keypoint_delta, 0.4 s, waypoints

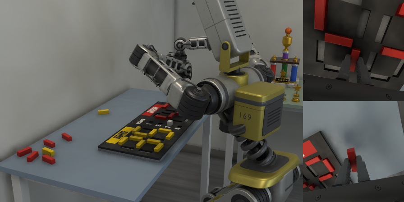R 144 488 1752, 0 100 0, 59 0 81, 15. L 138 558 1520, -1 100 0, 40 0 92, 15. Base. Camera 592, 0 31 95, 100 0 0

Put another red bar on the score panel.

R500500500509500512491500488 L500497500507500516493500483 B500500500
